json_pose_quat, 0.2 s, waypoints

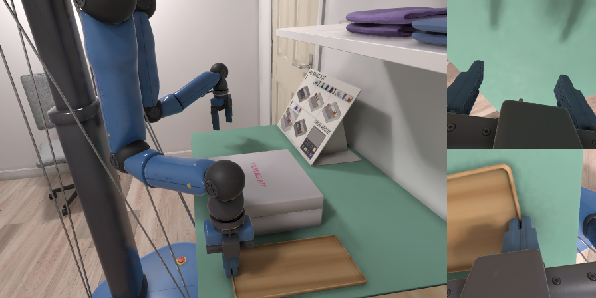R 264 -416 17, 0 0 -100, -100 0 0, 3. L 339 326 76, 0 0 -100, -64 -77 0, 94. Base. Camera 225 -867 517, 8 90 -43, 99 -12 -6
{"right": {"position": [0.264, -0.416, 0.017], "rotation": [0.000, -0.706, 0.708, 0.000], "gripper": 0.003}, "left": {"position": [0.339, 0.326, 0.076], "rotation": [0.001, 0.940, -0.342, 0.001], "gripper": 0.094}, "base": [0.000, 0.000, 0.000]}

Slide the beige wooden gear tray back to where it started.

{"right": {"position": [0.268, -0.417, 0.017], "rotation": [0.000, -0.705, 0.709, 0.000], "gripper": 0.000}}
